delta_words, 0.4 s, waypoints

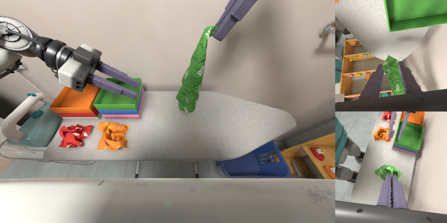R 115 101 287, -43 90 1, -11 -6 99, 3. L -109 255 269, 82 57 0, 0 0 100, 40. Base. Head 0 55. Camera 1342, 0 82 57, 100 0 0

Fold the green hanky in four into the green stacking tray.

R right 1 up 2 away 1 tipaway 6 ccw 12 tipleft 1 open 3 L up 1 away 1 tipright 1 close 1 B500500500 E500500
